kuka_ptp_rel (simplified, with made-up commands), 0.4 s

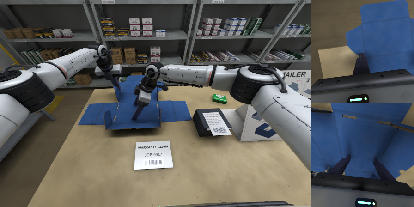R joints 88 9 -99 68 -74 60 -35, 528 85 19, 1 43 -90, -100 1 0, 92. L joints 88 13 -90 31 -91 74 -162, 710 203 41, 25 -7 -97, -1 -100 7, 0. Torso joints 284. Base. Camera 149 -5 454, 70 -4 -71, -6 -100 0

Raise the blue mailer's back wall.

R: PTP_REL {A1 0.03, A2 0.03, A3 -0.01, A4 0.09, A5 -0.02, A6 -0.02, A7 0.06}
R: GRIP(92.6)
L: PTP_REL {A1 1.02, A2 4.34, A3 -0.42, A4 9.45, A5 -0.59, A6 0.65, A7 4.24}
L: GRIP(0.5)
